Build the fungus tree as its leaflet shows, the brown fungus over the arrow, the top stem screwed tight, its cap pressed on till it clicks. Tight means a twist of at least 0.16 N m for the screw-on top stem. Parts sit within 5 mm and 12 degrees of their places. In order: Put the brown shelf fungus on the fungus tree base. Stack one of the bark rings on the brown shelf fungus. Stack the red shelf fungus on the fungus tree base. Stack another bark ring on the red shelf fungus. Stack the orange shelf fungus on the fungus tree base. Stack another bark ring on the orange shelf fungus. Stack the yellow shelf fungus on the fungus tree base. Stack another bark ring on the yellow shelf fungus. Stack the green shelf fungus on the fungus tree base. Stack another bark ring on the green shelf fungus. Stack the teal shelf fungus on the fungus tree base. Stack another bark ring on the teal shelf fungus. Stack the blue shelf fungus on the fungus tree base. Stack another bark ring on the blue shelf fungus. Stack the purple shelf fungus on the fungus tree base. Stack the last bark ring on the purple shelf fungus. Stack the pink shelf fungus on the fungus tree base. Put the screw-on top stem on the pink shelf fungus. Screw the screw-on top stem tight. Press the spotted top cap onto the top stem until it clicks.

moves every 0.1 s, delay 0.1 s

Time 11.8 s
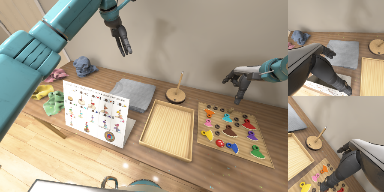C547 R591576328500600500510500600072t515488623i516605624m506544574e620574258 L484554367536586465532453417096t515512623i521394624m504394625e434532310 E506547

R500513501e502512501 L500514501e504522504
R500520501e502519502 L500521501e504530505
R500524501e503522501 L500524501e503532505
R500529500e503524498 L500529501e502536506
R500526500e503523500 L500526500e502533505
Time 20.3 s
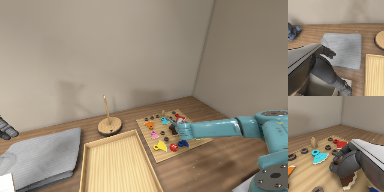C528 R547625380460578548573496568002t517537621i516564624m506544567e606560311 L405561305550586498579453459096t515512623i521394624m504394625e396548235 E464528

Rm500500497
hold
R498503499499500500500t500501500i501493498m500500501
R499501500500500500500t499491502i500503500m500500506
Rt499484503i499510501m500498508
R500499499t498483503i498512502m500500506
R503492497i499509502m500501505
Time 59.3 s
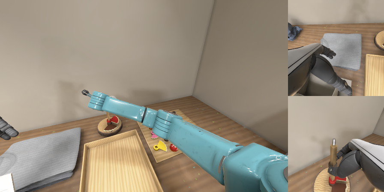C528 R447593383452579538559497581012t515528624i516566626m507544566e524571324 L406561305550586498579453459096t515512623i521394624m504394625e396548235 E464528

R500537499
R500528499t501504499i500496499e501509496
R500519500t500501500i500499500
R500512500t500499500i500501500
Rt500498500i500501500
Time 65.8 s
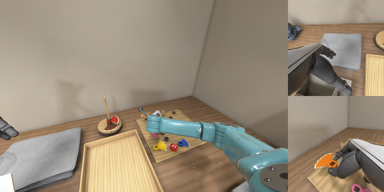C528 R509610388455568558577497563014t514527624i515566625m507545563e581581320 L406561305550586498579453459096t515512623i521394624m504394625e396548235 E464528

R469459536500493500500t501512497i502488497
R467457531500493501500t501514496i502485496
R464454525501494501500t502516495i503483495
R462452517501496500500t502519494i503481494e461480514
R461451509t502520494i503479493e459476512
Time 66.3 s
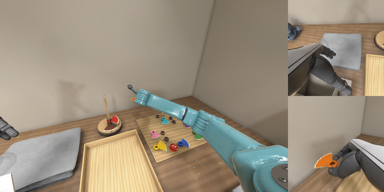C528 R492588404449568552570498571013t515528624i515566625m507545563e564574328 L406561305550586498579454459096t515512623i521394624m504394625e396548235 E464528

R460453499500499500500t502518495i503481494
R458456489t501511497i502488496m500500499
R457464477t501510498i502489497
R457472467t501509498i502490498
R460482460e468491495
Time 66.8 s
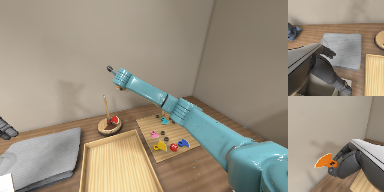C528 R470565398448569551569498572014t515527624i515566625m507545562e542562332 L406561305550586498579453459096t515512623i521394624m504394625e396548235 E464528

R465489459m500500501e473494494
R476496468e480498494
R485499479e487500496
R493501490
hold
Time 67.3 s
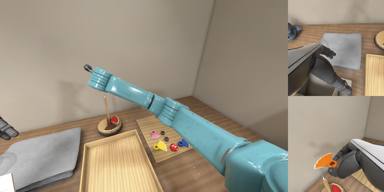C528 R456561382448568552569497572014t515527624i516566626m507545563e529560329 L406561305550586498579453459096t515512623i521394624m504394625e396548235 E464528

hold
hold
R491500500500501500500
R483502500500502500500
R478504499500503500500
R480507499500503500500
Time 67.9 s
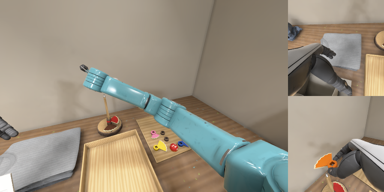C528 R453562382449568552570498571014t515527624i516566626m507545563e525559327 L406561305550586498579453459096t515512623i521394624m504394625e396548235 E464528

R488510500
R496513500501501500500
R500514500
R500512500
R500512500
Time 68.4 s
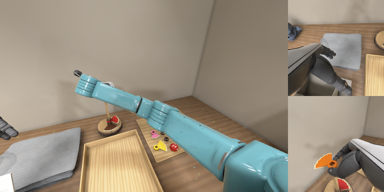C528 R447567382451568554572497569014t515527624i516566626m507545563e519561324 L406561305550586498579453459096t515512623i521394624m504394625e396548235 E464528

R500513500
R500514500
R500517500t502510497
R500526500e505511499
R500535500e505514497
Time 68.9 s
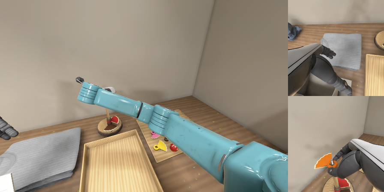C528 R447574382451568554572497569014t515527624i516566626m507545563e520565324 L406561305550586498579453459096t515512623i521394624m504394625e396548235 E464528

R500542500e505518495
R500544500
R500544500
R500542500
R500535500
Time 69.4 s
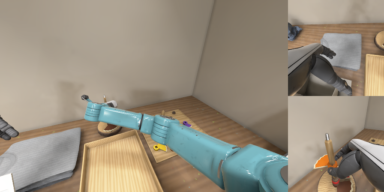C528 R447596382451568554572497569013t515527624i516566626m507545563e522574321 L405561305550586498579453459096t515512623i521394624m504394625e396548235 E464528

R500527500t501507499i500492498
R500518500t500502500i500497500
R500511500t500499500i500501500
R500505500t500499500i501501500
Rt500498500i500502500
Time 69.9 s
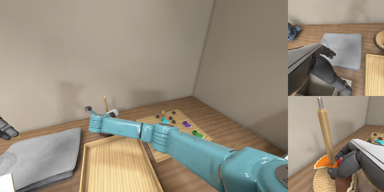C528 R447609382451568554572497569015t515526624i515567626m507545563e522580318 L405561305550586498579453459096t515512623i521394624m504394625e396548235 E464528

Rt500498500i500502500
R500500500t500495500i500507500m500500502
Ri500505499m500499506
hold
R501499499t500500501i499499499m499500506
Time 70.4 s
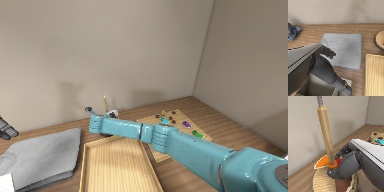C528 R447609382451568554572497569022t515521624i516573626m507544565e522580318 L405561305550586498579453459096t515512623i521394624m504394625e396548235 E464528

R506494495t500501500m499500506e509499506
R515488491t500501500i500499500e518500509
R529485491m500500502e532502512
R543485493499500500500m500500501e544504513
R556491500498499499500e556503513
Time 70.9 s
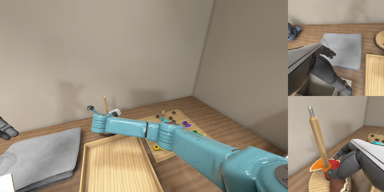C528 R454605379451568554572497569022t515521624i515573625m506544573e530580322 L406561305550586498578453459096t515512623i521394624m504394625e396548235 E464528

R564497508496497497500m500500501e564499511
R568500515495496495500e566493508
R568501519494495494500e565488504
R566502522494495493500e561483499
R565502524494495493500e557480495
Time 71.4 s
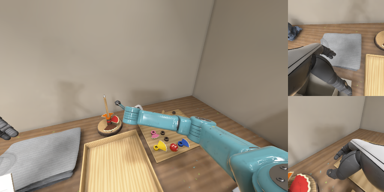C528 R486603383452574547568498573022t515521624i515573625m506543574e562578326 L406561305550586498578453459096t515512623i521394624m504394625e396548235 E464528

R565502526494495493500e552478493
R564503526494495493500e546477491
R563503527495495493500e540477489
R564503527495495493500e535477488
R565503526495495493500
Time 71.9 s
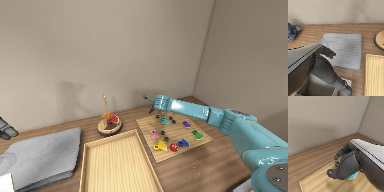C528 R520605396459584535561497579022t515521624i515573625m506543574e588567322 L406561305550586498579453459096t515512623i521394624m504394625e396548235 E464528

R564504526495495493500
R564504524495495493500
R563506523496496494500
R558510523497497495500
R549516521
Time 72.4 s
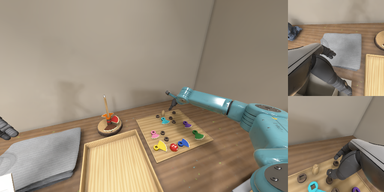C528 R554607409467591523553498585022t515521624i515573625m506543574e600558317 L406561305550586498579453459096t515512623i521394624m504394625e396548235 E464528

R530519516500499498500
R512519510500500499500
R501512505
R499504502
hold
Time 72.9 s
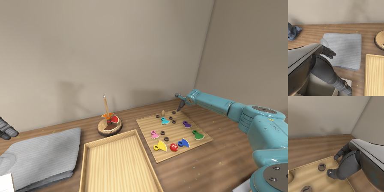C528 R568616416469593521551498586022t515521624i515573625m506544574e598561318 L406561305550586498579453459096t515512623i521394624m504394625e396548235 E464528

hold
R493508503
R488517507
R487522508
R488521507t500502500i500499500
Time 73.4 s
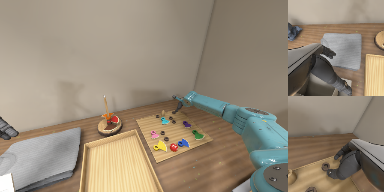C528 R565620418469593521551498586022t515521624i515573625m506544574e595563319 L406561305550586498579453459096t515512623i521394624m504394625e396548235 E464528

R491517505t500508500i500493500
R495512504t500505500i500494500
R498507502t500504499m500500499
Rt500501500i500499500m500500501
Rt500503500i500496500
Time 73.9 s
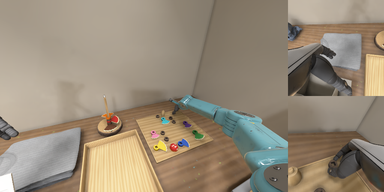C528 R562626421469593521552498586014t515527624i515568625m506543574e589568322 L406561305550586498579453459096t515512623i521394624m504394625e396548235 E464528

R500501500i499501500m500500501
Rt500501500i500499500
Rt501504499i501495499m500500498
Rt501508498i501490498m500500497
Rt501509498m500500497
R500500500t501511497i501491497m500500497
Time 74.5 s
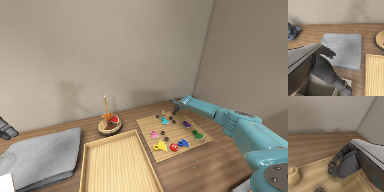C528 R562626421469593521552498586012t515528624i516566625m506543573e589568322 L406561305550586498579453459096t515512623i521394624m504394625e396548235 E464528

R499493500i501491498m500500497
R495485499t501509498i501493498m500500497e505491500
R485476495t500505499i500495499m500500497e505488501
R474473491500499500500t500504499i500496499m500500497
R460474487500497500500
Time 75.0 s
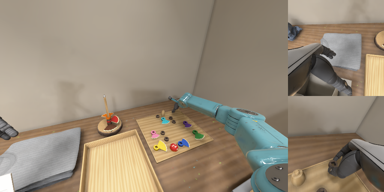C528 R559621419469593521552497586011t515528624i515566625m506544568e590565322 L406561305550586498579453459096t515512623i521394624m504394625e396548235 E464528

R449479484500495500500
R442482482500494500500
R440484481500493500500
R442481481500493500500
R444476482500494500500e478498511
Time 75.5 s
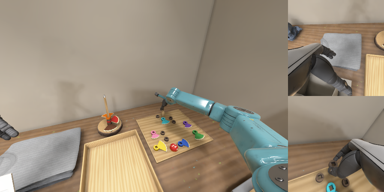C528 R533610411467593519544497590012t515528624i515566625m506544566e586566324 L405561305550586498579453459096t515512623i521394624m504394625e396548235 E464528

R447469483499494500500
R451462484499494500500
R456456485500495500500
R460452486500497500500
R462451487
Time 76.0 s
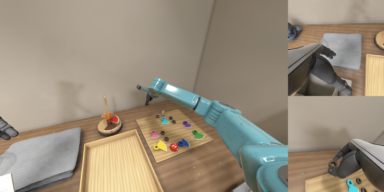C528 R506592402466593516535497594012t515528624i515566625m506544566e573563330 L406561305550586498579453459096t515512623i521394624m504394625e396548235 E464528

R461451487
R457456486e460478508
R451462484
R446471483
R443478482i501495499
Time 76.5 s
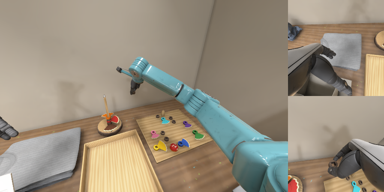C528 R483568394466593515534497594012t515528624i515566625m506544566e553553334 L406561305550586498579453459096t515512623i521394624m504394625e396548235 E464528

R444486481t499506499i501494499m500501500
R449491482t499507499i501493499m500501499
R461496487t500508498i501492498m500501498
R474498492t501509498i501490498m500501498e479492492
R488500496t501510497i501490497m500500498
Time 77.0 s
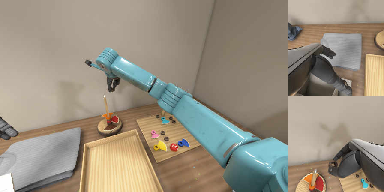C528 R457561385466593515534497594012t514529624i515566625m506545565e528546330 L406561305550586498579453459096t515512623i521394624m504394625e396548235 E464528

Rt501507498i501493498
R500501500t501504499i501496499
Rm500500502
hold
Rm500500503
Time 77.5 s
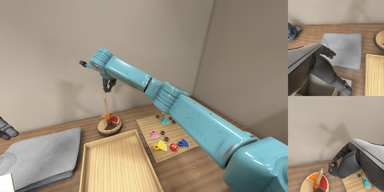C528 R453561384466593515534497594012t514528624i515566625m507544564e525545329 L406561305550586498579453459096t515512623i521394624m504394625e396548235 E464528

R496500499500501500500
R487501498500503500500
R482504496500505500500
R483509496500506500500
R489512498
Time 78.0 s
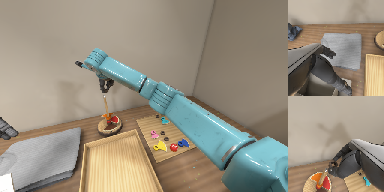C528 R449562383466593516537497593012t514528624i515566625m507544566e520544327 L406561305550586498579453459096t515512623i521394624m504394625e396548235 E464528

R495513499500502500500
R499513500
R500513500
R500513500
R500513500
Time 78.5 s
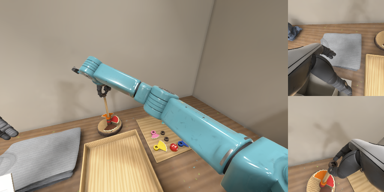C528 R446568383467593517541497591012t514528624i515566625m507544566e517547325 L406561305550586498579453459096t515512623i521394624m504394625e396548235 E464528

R501516500
R500522500
R500531500
R499540500e506520500
R500545500e506521499
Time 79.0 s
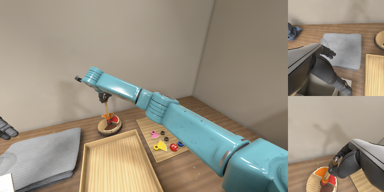C528 R446579383467593518541497591012t514528624i515566625m507544566e518553325 L406561305550586498579453459096t515512623i521394624m504394625e396548235 E464528

R500546500e504522498
R500541500e503520497
R500535500e501517496
R499525500t500502500i500498500e500512496
R500516500t500499500i500499500e500507498
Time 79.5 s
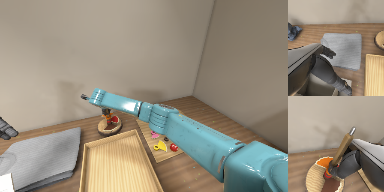C528 R446601383467593517541497591012t514528624i515566625m507544566e520564324 L406561305550586498579453459096t515512623i521394624m504394625e396548235 E464528

R500509500i500501500e501504499
R500504500t500498500i500501500e501501499
Rt500498500i500503500
Rt500497500i500503500
Rt500496500i500504500m500500501
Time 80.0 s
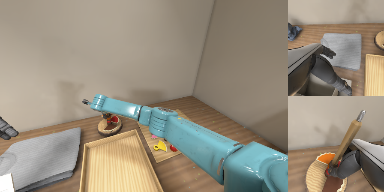C528 R446606383467593518541497591015t514526624i515568626m507544567e520566323 L406561305550586498579453459096t515512623i521394624m504394625e396548235 E464528

Rt501496500m500499504
Rm500499505
R503496498t501497500i500502499m500499505
R509491494m500500504
R517488486i500501500
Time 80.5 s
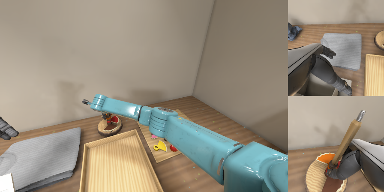C528 R447605382467593517541497591021t515521624i515573625m507543572e520566324 L406561305550586498579453459096t515512623i521394624m504394625e396548235 E464528

R523486475500499500500
R525488468500491500500
R522492465500479500500
R519497467499469500500e554503509
R514499472499463500500e553498506
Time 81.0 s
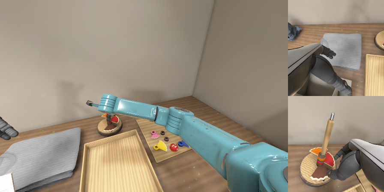C528 R457599369464592514528496596023t515520624i515574625m507543574e539570329 L406561305550586498578453459096t515512623i521394624m504394625e396548235 E464528

R511501476499461500500e548496503
R510501477499460500500
R511501478500460500500
R512501479500460500500
R512502479499460500500
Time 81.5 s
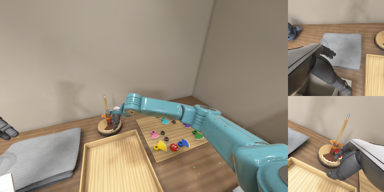C528 R464600355465593488460497592023t515520624i515574625m507543574e563568330 L406561305550586498578453459096t515512623i521394624m504394625e396548235 E464528

R513502480499460501500
R514502482499461501500
R515502483500461501500
R515502483500460500500
R516503483499460500500
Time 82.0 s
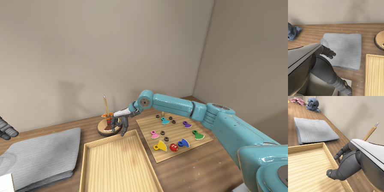C528 R472601344481593468410497544023t515520624i515574625m507543574e571566329 L406561305550586498579453459096t515512623i521394624m504394625e396548235 E464528

R517503484499461500500
R519503486499461500500
R520504487499460500500
R520504488500460500500
R521504491500461500500e476496504
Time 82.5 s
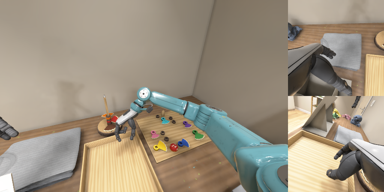C528 R482603336507593463403497474023t515520624i515574625m507543574e564568330 L406561305550586498579453459096t515512623i521394624m504394625e396548235 E464528

R523505495500461499500
R524505499500460499500
R523506503500460499500e473493503
R521506508500461499500e475483504
R521506512500461499500e476475504
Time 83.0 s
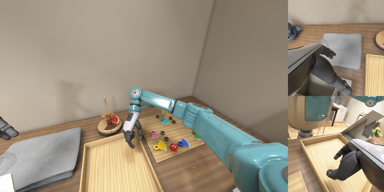C528 R495605334529593477444497417023t515520624i515574625m507543574e552566332 L406561305550586498579453459096t515512623i521394624m504394625e396548235 E464528

R523509515500464500500e482477503
R528515518500470500500e492484502
R528519516501480499500e500491502
R521519510501491499500e504495502
R511514504e504498501
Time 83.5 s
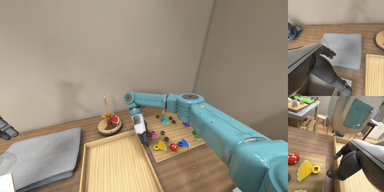C528 R509612342537593496497497400023t515520624i515574625m507543574e546557333 L406561305550586498579453459096t515512623i521394624m504394625e396548235 E464528

R504507501
hold
hold
R507508500
R513517500
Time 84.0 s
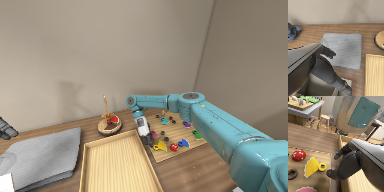C528 R512615343537593497499498400023t515520624i515574625m507543574e547556333 L406561305550586498579453459096t515512623i521394624m504394625e396548235 E464528

R515521500
R513521500t500502500i500497500
R510517499t500508500i500492500
R506512500t500502500i500498500
R503506500t501509498i501491498m500500498
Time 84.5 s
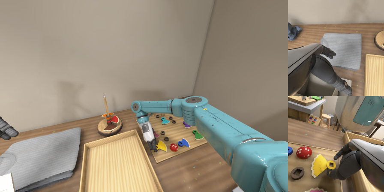C528 R518625343537593497499497400019t515523624i515571626m507543574e551561333 L406561305550586498579453459096t515512623i521394624m504394625e396548235 E464528

R501502500t500502500i500496500m499500500
Rt500498500i500501500m500500501
Rt500506499i500493498m500500499
Rt501514496i502484495m500500497
Rt501517496i502483495
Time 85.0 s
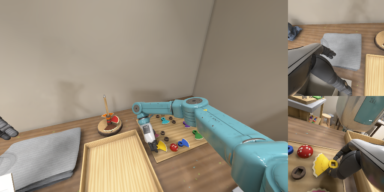C528 R519627343537593497499498400015t515525624i516567625m506543574e552561333 L406561305550586498579453459096t515512623i521394624m504394625e396548235 E464528

Rt501518495i502484495m500500497
Rt501519495i502483495m500500497
Rt502520495i503482495m500500497
Ri503482494m500500497
R500499500t501521494i503481494m500500497
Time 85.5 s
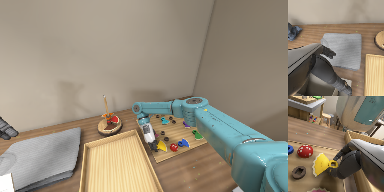C528 R519627343537593497499498400013t515527624i515565625m506544568e552561333 L406561305550586498579453459096t515512623i521394624m504394625e396548235 E464528

R500492500m500500497
R500481500
R500467500500502500500i503480493m500501498e508481503
R500455500500506500500e510471504
R501444501500516500500e517468503
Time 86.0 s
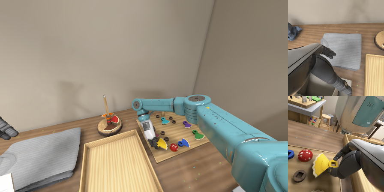C528 R519619343537593497498498400013t515527624i515566625m506544564e554557333 L406561305550586498579453459096t515512623i521394624m504394625e396548235 E464528

R501438501499527500500e525472500
R501439502499535500500e530476497
R501442502499539500500e533478495
R501444503499541500500
R500445503499541500500
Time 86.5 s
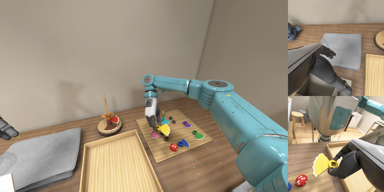C528 R519588343531593480451498413013t515527624i515566625m506545564e567543333 L405561305550586498578453459096t515512623i521394624m504394625e396548235 E464528

R496445506500541500500
R492446508500541500500
R484450512499541500500
R477456517499541500500
R468467523500541500500
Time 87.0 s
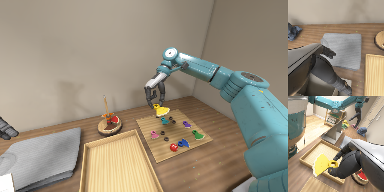C528 R514560346509593464405498470013t515527624i515566625m506545564e582535328 L405561305550586498579453459096t515512623i521394624m504394625e396548235 E464528

R461478526500541500500
R457490528500541500500e493489500
R456498530501541500500e490487501
R455504530501541500500e486487502
R454507529501541501500e479487504
